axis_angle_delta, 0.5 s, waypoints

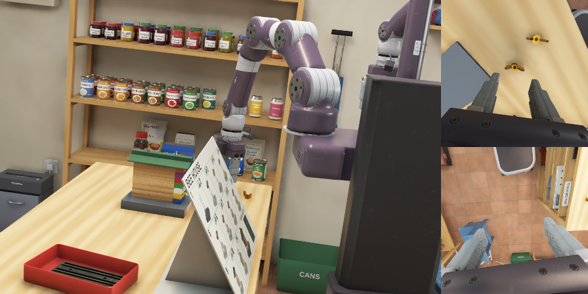R 346 -59 356, 0 0 -100, 0 100 0, 94. L 418 370 73, -1 0 -100, -82 -57 1, 50. Base. Camera -1407 432 611, 97 -2 -24, 1 -99 10

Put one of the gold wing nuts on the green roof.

right position: -0.1 0.0 0.0; rotation: 0.94 -0.35 -0.02 0.1
left position: 0.5 -0.7 -1.2; rotation: 0.00 -0.18 0.98 3.6
base: 0.0 0.0 0.0
